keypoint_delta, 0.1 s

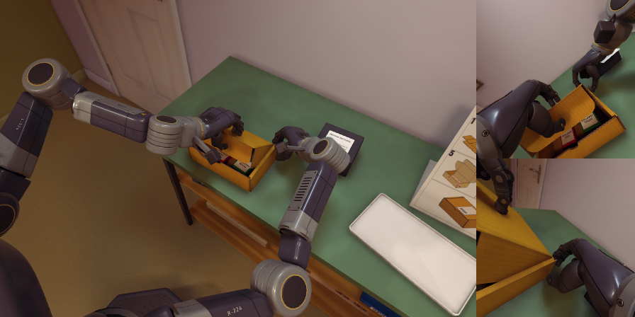R 95 732 572, -37 92 17, -4 -19 98, 25, tips 15 27 124, 23 66 125, 6 67 126, -10 41 66, -22 39 59. L -41 637 545, 22 94 25, -63 33 -70, 35, tips 15 -21 123, 24 -71 125, 6 -70 125, -10 -41 61, -22 -40 55. Base. Camera 1598, -3 80 60, 100 3 0

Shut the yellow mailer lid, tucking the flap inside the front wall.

R500500500501501496500499505t499500500r500500499l500500500 L482528478538487541526470528t500499501i500502500m500501500r500499499l500500499 B500500500
